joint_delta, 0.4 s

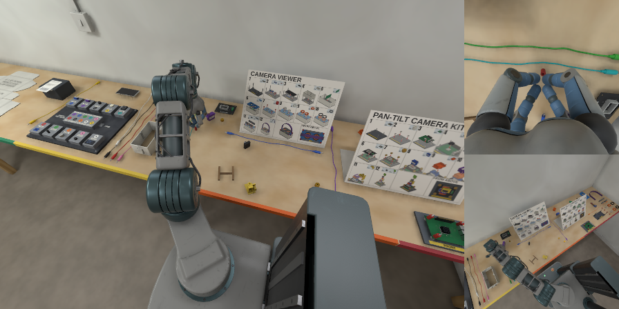R joints 47 24 51 65 1 65 58, 338 -593 50, -1 0 -100, -64 -77 1, 13, tips 0 -17 157, 15 0 155, 0 15 155, -15 0 155. Torso joints 553. Base. Head -74 50. Camera -39 89 720, 17 -61 -77, -96 -27 0

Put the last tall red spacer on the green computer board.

R507488524477495500491507t500497502i505500502m500505502r495500502 B500500500
